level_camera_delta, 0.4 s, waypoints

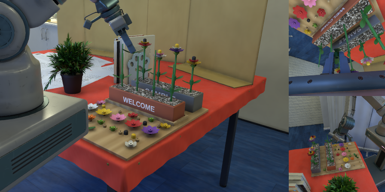R -37 196 1009, 50 86 11, -21 -1 98, 11. Base. Camera 442, 1 34 94, 100 -4 0

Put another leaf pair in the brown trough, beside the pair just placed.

R578478493500489500498 B500500500
